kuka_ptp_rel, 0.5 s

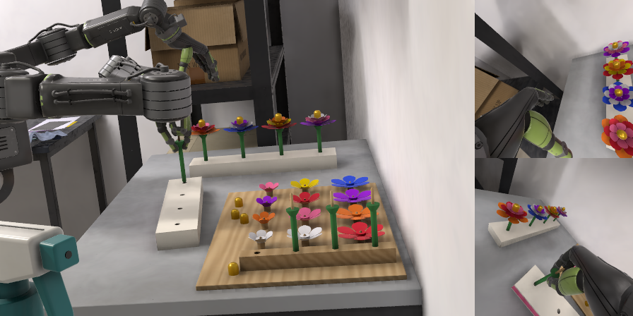R joints 84 50 -83 135 48 -102 97, 425 -187 127, 6 -2 -100, 94 -32 7, 0, tips 15 41 124, 16 63 125, 7 44 67, -10 41 60, -22 40 55. L joints 98 12 -81 64 -116 80 -128, 646 36 236, 0 0 -100, -100 0 0, 96, tips 15 12 123, 21 -106 124, 4 -106 125, -13 -107 122, -28 -104 102. Torso joints 378. Base. Camera -398 -1589 482, 56 79 -24, 80 -59 -10

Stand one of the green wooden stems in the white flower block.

R: PTP_REL {A1 -0.49, A2 0.02, A3 -1.06, A4 -0.11, A5 -1.14, A6 0.69, A7 0.44}
R: GRIP(0.4)
L: PTP_REL {A1 -0.14, A2 0.06, A3 -0.07, A4 0.14, A5 -0.09, A6 -0.10, A7 0.12}
SET_torso({t1 1.5})
